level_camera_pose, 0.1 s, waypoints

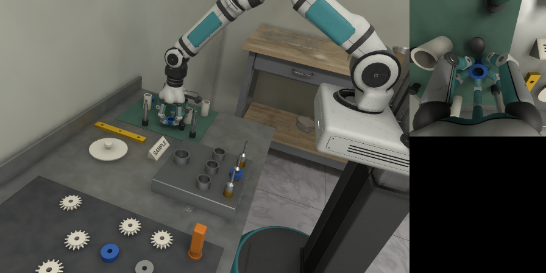R -42 605 1019, 0 100 0, -97 0 -25, 33, tips 0 -23 146, 23 -7 146, 15 20 146, -15 21 146, -23 -8 146. Base. Camera 638, 8 54 84, 99 -15 0
R489651505500600500403500475033t500500500i500500500m500500500r500500500l500500500 B500500500

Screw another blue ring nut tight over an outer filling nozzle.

R492637502500600500411500454019t500521488i472508482m483476482r517476482l527510482 B500501500
